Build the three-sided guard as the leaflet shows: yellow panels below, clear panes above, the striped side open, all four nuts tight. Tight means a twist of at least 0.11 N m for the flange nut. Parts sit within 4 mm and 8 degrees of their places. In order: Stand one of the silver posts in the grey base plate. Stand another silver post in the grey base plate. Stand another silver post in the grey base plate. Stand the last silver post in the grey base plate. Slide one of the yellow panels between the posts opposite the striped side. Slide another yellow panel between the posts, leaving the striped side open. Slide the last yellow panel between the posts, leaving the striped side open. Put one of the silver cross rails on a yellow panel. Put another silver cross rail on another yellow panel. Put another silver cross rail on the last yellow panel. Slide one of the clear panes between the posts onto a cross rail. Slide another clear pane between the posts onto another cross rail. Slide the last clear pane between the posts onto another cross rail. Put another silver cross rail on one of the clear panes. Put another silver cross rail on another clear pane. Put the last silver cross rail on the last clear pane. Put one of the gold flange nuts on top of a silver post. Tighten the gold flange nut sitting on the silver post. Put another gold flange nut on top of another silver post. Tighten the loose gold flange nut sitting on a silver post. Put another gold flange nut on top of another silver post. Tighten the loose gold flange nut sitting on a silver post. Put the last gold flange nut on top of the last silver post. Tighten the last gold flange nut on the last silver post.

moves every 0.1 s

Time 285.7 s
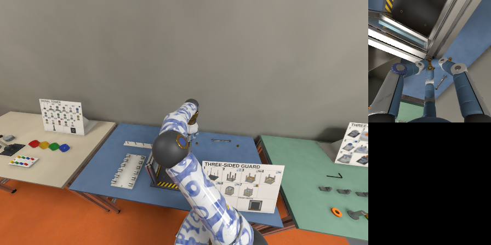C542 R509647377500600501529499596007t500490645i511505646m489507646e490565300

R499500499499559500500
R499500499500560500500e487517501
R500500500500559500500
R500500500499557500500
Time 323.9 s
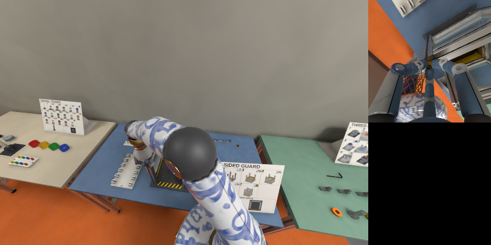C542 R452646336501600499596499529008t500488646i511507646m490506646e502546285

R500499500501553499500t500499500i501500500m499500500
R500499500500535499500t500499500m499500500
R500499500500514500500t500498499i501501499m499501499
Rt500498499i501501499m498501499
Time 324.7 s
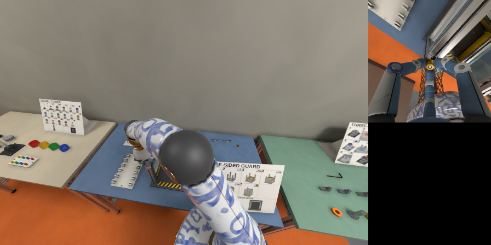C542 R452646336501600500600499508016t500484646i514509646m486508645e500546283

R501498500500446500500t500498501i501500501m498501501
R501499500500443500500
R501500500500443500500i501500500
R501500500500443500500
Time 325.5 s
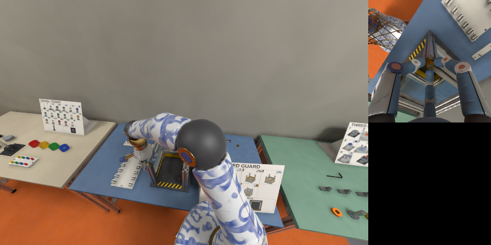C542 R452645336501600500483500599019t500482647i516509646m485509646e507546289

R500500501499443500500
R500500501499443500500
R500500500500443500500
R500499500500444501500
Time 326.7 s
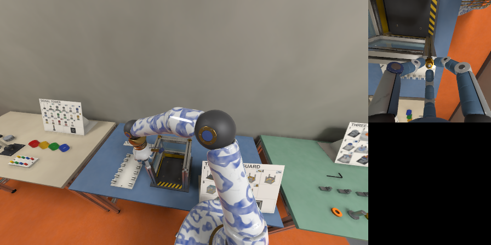C542 R451645336501600499455500411019t500482647i516509646m485509646e517550303

R501500500500444500500
R501499499500443500500
R500500499499444500500
R500500500499446500500t500502500i498499500m501499500
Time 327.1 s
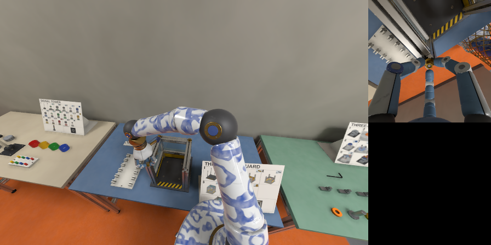C542 R451645336502600500535499407019t500482647i516509646m485509646e521553308

R500501500499464500500t500505500i496498500m504498500
R501502500500486500500
R500502500t500505500i496498500m504498500
Rt500503500i496498500m504498500
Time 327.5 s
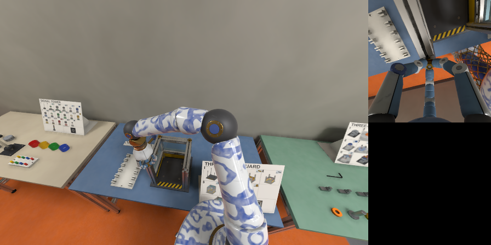C542 R451646336502600500555499417011t500487647i512507647m488507646e522554311

R500500499500503501500t500499500i496498500
R500500499500508500500t500509495i489494493m511494493
R500500500500526500500t500519489i478487484m521487484
R500500500500546500500t500522487i476487481m523486482
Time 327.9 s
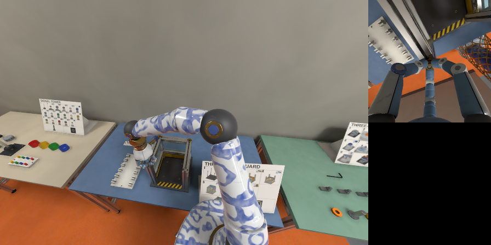C542 R451646336501600499531499405007t500488646i511505646m491506645e521554309

R500500500501557500500t500523486i473485478m525484479
R500500500501559500500t500525484i470484475m528483476
R500499500501560500500
R500499500500560500500m528482476
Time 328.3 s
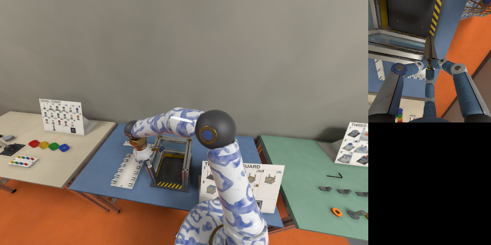C542 R451646336501600500447500415006t500488646i510505645m491506645e517550304

R500499500500559500500
R501499500501560500500
R501500500501560500500
R501500500500559500500
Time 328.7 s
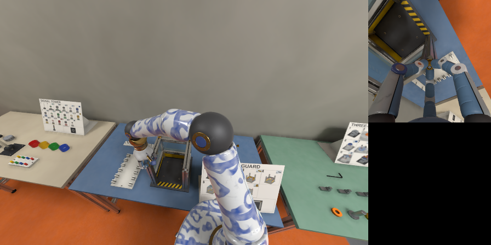C542 R452646336501600500401501487006t500489646i510505645m491506645e514548298

R501500500500560500500
R500500500500560500500
R501500500501560500500
R501500500501559500500
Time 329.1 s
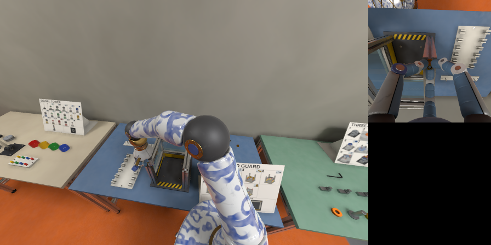C542 R452646336500600501427500568006t500489646i510505645m491506645e510546294

R500500499500559500500
R500500499500559500500
R500500499501558499500
R500500499501555499500
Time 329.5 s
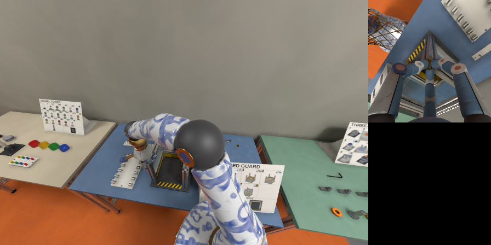C542 R452646336501600501504499600006t500489646i510505645m491506645e507546290

R500500500500548500500
R500500500500539500500
R500500500501531500500
R500500499501526500500t500525484m527481476
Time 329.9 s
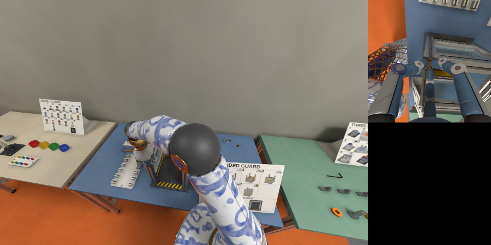C542 R452646336501600501555499583006t500489646i510505645m491506645e504546287

R500500499500520500500
R500500500500516500500
R500500500500513500500
R500500500500511500500
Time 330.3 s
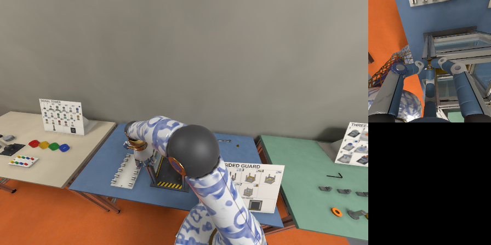C542 R452646336501600500573499569006t500489646i511505645m492507645e503546286

R500500500500510500500
R500500500500509500500i469486476m526479476
R500500500500509500500
R500500500500510500500
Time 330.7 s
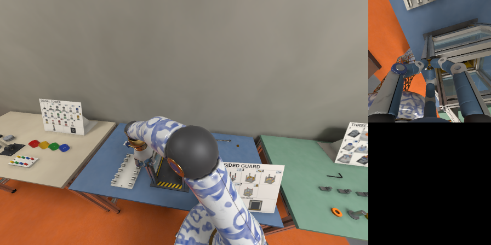C542 R452646336501600500582499558006t500489646i511504645m492507645e503546285

R500500500500510500500
R500500500500510499500
R500500500500510499500i468487475m525477476
R500500500500509500500
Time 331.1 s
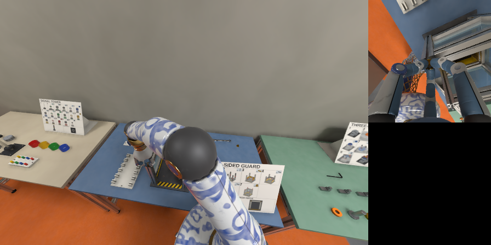C542 R452646336502600500589498546006t500489646i512503645m493507645e502546285

R500500500500509500500
R500500500500510500500i467489475m523476476
R500500501500510500500
R500500501500510500500
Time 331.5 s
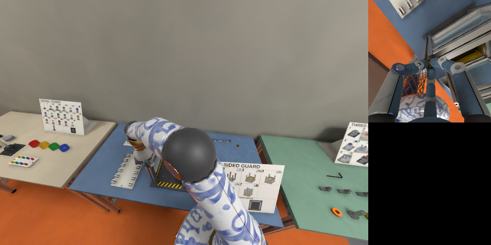C542 R452646336502600500594499533006t500489646i512503645m493508645e502546284

R500500501500510500500
R500500501500510500500t501525484i466491475m522474476
R500500501500510500500
R500500501500510500500
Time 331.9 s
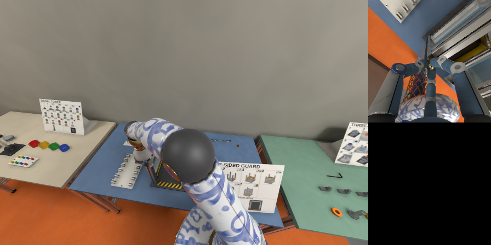C542 R452646336501600500598499520007t500488646i512502645m493509645e501546284

R500500500500507500500t501525483i465492475m521472476
hold
Rt501525483i465493475m520470475
Rt501525483i465494475
Rt501521487i470493480m518475480
R501499500t500508496i488497494m508491494
R501497500t500499500i500500501m500501500
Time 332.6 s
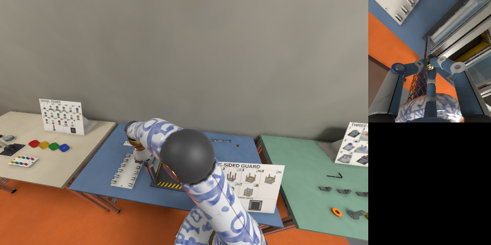C542 R452646336501600500599499516008t500487646i513502645m493509645e501546283

Rt500499500i501501500m499501500
R500497500t500499500m498500500
R500498500t500499500i501502499m498500500
Rt500496500i503503500m495501500
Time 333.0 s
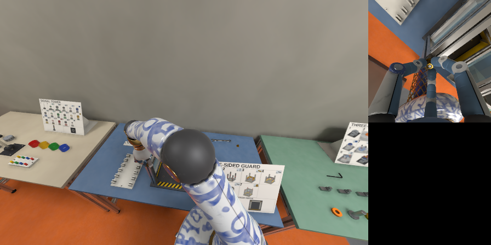C542 R452645336501600500599499516013t500485647i515503646m491511646e501546283

Rt500495499i503506500m493500500
Rt500497500i502505501
R500500500500498500500i500503501m496499501
R501500500500485500500m498499501
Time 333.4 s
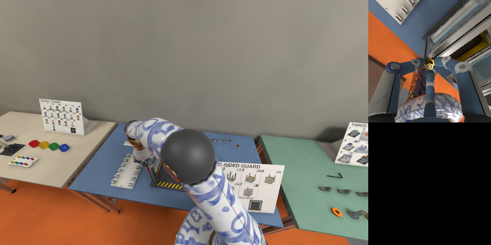C542 R452646336501600500598499519021t500481646i517509647m484511646e501546283

R501500500500471500500
R501500500500463500500i499501500m500499500
R501500501500462500500t500502500i497499500m501498500
R500501500500475500500t500505500i495498500m504497500
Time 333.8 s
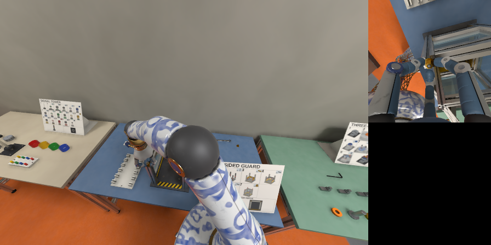C542 R452646336502600501576498565019t500482647i515509647m484509647e503546285

hold
R500501500500499500500t500505500i495497500m504498500
Rt500505500i495497500m505498500
Rt500501500i499500500m504498500
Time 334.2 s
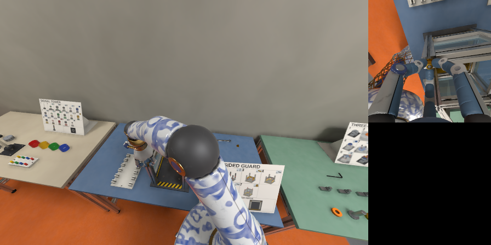C542 R452646336502600501574498568010t500487647i511507648m489507647e503546286

Rt500509495i488493492m511494493
Rt500518489i477486483m520488485
Rt500517490i478487484
Rt500515491i480488486m517490488
Rt500516491i479487485m518490488
R500500500500505500500i478487484m518490487
R500500500500511500500t500517490m519489486
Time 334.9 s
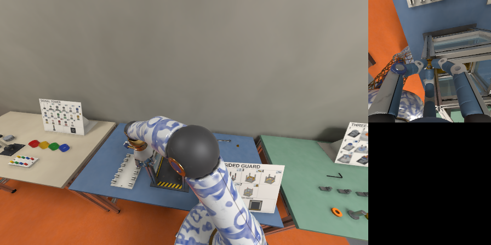C542 R452646336501600501576498565007t500488646i511506647m491506646e503546285

R500500500500512500500
R500500500499511500500i477487483
R500500500499510500500t500518490
R500500500500509500500i475488483m518487486
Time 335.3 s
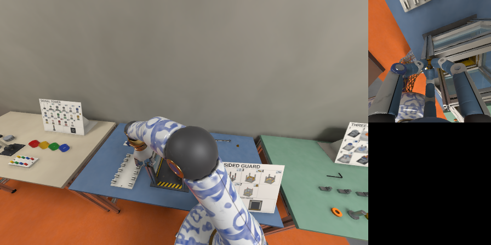C542 R452646336501600501585498552007t500488646i512505647m492507645e502546285

R500500500500509500500
R500501500500510500500t500519489i473488481m519485485
R500501501499510500500t500521487i470487478m521483482
R500501501499510500500t500524484i468486474m523481479
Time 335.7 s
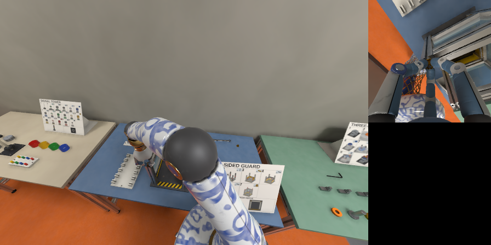C542 R452646336501600501592499539007t500488646i512504646m493507645e502546284

R500501501500510500500t500525484i466486473m524480478
R500501501500509500500m523480478
R500501501500509499500t501525484m523479478
R500501501499510499500t501525484i465487473m522478478
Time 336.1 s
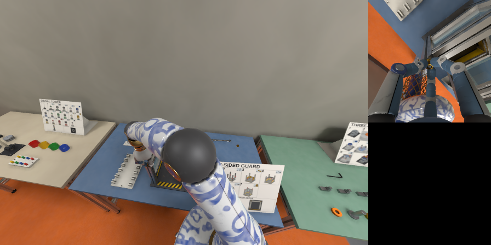C542 R452646336502600501596498527007t500488646i513503646m494508645e501546283

R501501501499510500500
R501501501499510500500t501525483i464489472m521477478
R501501501500510500500
R501501500500510500500t501525484m521475478
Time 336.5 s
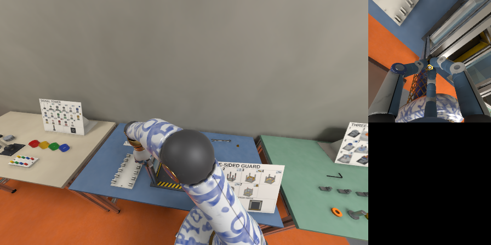C542 R452646336501600501599498513006t500488646i510501645m493509645e501546283

R501501499499510500500t501525483i467492475m522474476
R501501498499510500500t501525483i469494477m522473476
Rt501525484i469495478m522472476
R501501497500502500500
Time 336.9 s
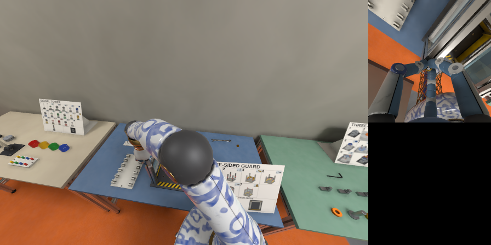C542 R452646337501600501600499501005t500489645i508499644m493510645e500546283

Rt501525484i469497478m521471476
Rt501525484m521470476
Rt501520487i473496482m519474480
R500499497t500508496i490498495m508491495
R500497497t500499500i501500500m500500501
Rt500499500i501501500m499501500
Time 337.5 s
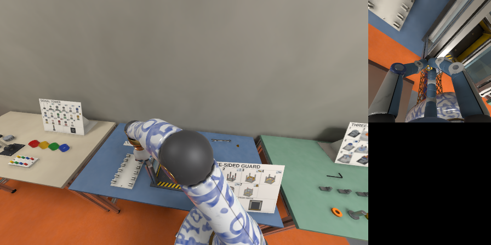C542 R452646336501600501600499500009t500487646i511500645m492511646e500546282

Rt500499499i500501499m498500499
Rt500499499i500502499m498500499
Rt500497500i501502499m496501500
Rt500496500i501503499m496501500
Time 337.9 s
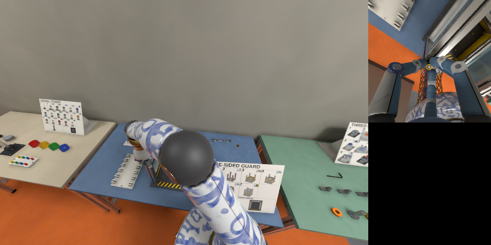C542 R452646336501600501600499500014t500484646i514501645m489512645e500546282

Rt500498500
Ri500503499
Rt500497501i505508501m495500501
Rt500496501i506510502m495500501
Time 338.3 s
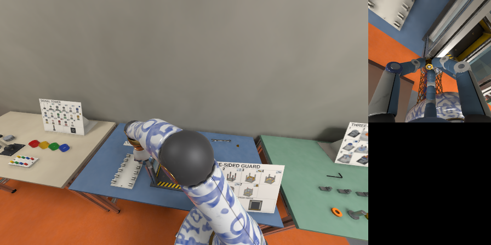C542 R452646336501600501600499500020t500481646i516507645m485512646e500546282

Rt500496501i505507502m495499501
Ri502502502
Ri501500501m498499501
Rt500499500
Rm499500500
hold
R501500500500498500500t500502500i498499500m502498500
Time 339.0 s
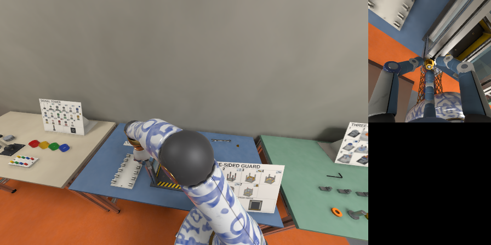C542 R452646336501600501600499500028t500478647i520511647m481511647e500546282

R500499500499482500500t500503499i496498499m504498499
R499499500499462500500t500511495i486492493m514492493
R500499500499452500500t500501500i499499500m501499500
R500499499500452500500t500506498i492495496m508495496
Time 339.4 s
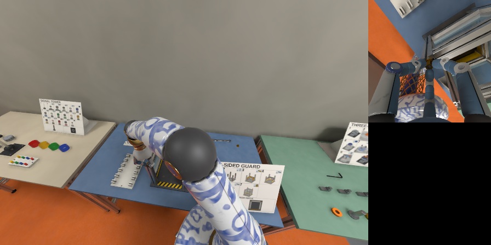C542 R452646336502600500589499545012t500485644i512507644m488507644e502546285

R500500499500469500500t500511495i486492491m515492491
R500502500t500522487i473485480m527485480
R500502500499498500500t500519489i475486481
Rt500513493i482490488m518490488
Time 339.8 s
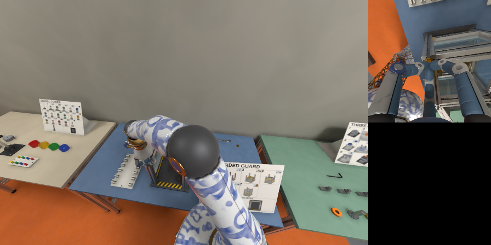C542 R452645336502600500574499568001t500492641i508504642m492504642e503546286

Ri481490486m519490486
Rt500511493i481489485m520489485
Ri480489485m521489484
Rt500512492i479488484m521488483
R499504499500501500500t500513492i478488483m522488482
R499504499500502500500
R499504499500507500500
R499504499500512500500
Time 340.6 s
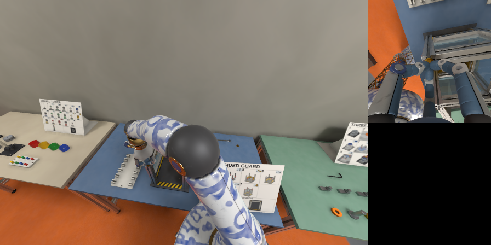C542 R452645336501600500576499565001t500492641i508504642m492504642e503546286

R499504499500513500500
R499504499500512499500
R499505500500511499500
R499505500500511500500
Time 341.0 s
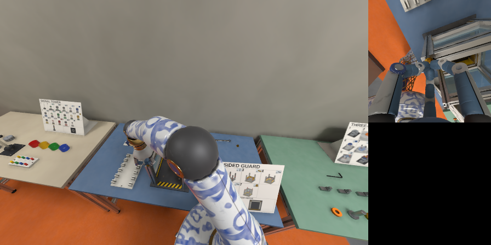C542 R452645336502600501585498552001t500492641i509504642m493505642e502546285

R499505500500511500500
R499505500499511500500t500514491i476488481m522486481
R499505500499511500500
R499506500500511500500
